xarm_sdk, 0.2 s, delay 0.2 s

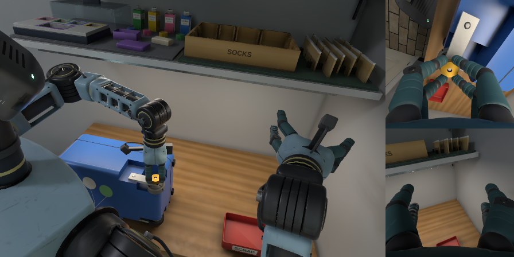R 425 -397 512, 99 5 -10, 4 -99 -11, 112, tips 19 -66 131, 19 66 131, -19 66 131, -19 -66 131. L 367 -50 236, 1 0 -100, 76 65 0, 5, tips 19 11 131, 19 -11 131, -19 -11 130, -19 11 130. Base. Camera -38 -393 774, 72 41 -56, 53 -84 8
right.set_servo_cartesian([424.8, -396.6, 511.7, -134.0, -81.3, -43.2])
right.set_gripper_position(850)
right.move_thumb(18.6, -65.9, 131.2)
right.move_index(18.6, 65.7, 131.2)
right.move_middle(-18.6, 65.7, 131.2)
right.move_ring(-18.6, -65.7, 131.2)
left.set_servo_cartesian([367.0, -49.8, 235.6, 179.7, 0.5, 130.4])
left.set_gripper_position(39)
left.move_thumb(18.8, 10.5, 131.1)
left.move_index(18.6, -10.8, 130.5)
left.move_middle(-18.6, -11.4, 130.5)
left.move_ring(-18.6, 11.2, 130.3)
base.move(0.0, 0.0, 0.0)

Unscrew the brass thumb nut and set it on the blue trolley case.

right.set_servo_cartesian([424.7, -396.3, 511.8, -134.1, -81.4, -43.1])
left.set_servo_cartesian([367.1, -49.6, 235.3, 179.8, 0.3, 167.3])
left.set_gripper_position(105)
left.move_thumb(18.8, 16.1, 131.0)
left.move_index(18.6, -15.8, 131.1)
left.move_middle(-18.6, -16.2, 131.1)
left.move_ring(-18.6, 16.5, 131.2)
base.move(0.1, 0.0, 0.0)
